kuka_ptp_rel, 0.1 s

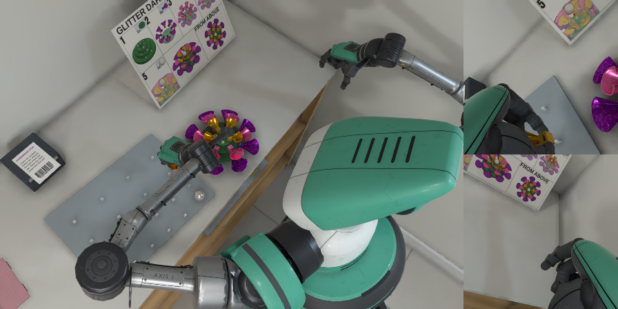R joints 104 103 -65 138 -92 80 -143, 388 -331 1033, -1 -1 -100, 100 -1 -1, 52, tips 15 1 125, 15 92 126, 6 43 74, -10 40 66, -22 39 59. L joints 116 57 -105 134 56 -83 89, 458 154 903, -1 5 -100, -99 -17 0, 2, tips 15 -34 125, 16 -58 126, 7 -45 63, -10 -42 56, -22 -42 51. Torso joints 190. Camera 27 384 1938, 31 -32 -89, -59 -80 8

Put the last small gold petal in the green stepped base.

R: PTP_REL {A1 0.02, A2 -0.02, A3 0.04, A4 0.04, A5 0.01, A6 0.05, A7 0.05}
L: PTP_REL {A1 -1.67, A2 -8.55, A3 1.86, A4 -5.82, A5 3.06, A6 -6.07, A7 8.46}
L: GRIP(0.0)
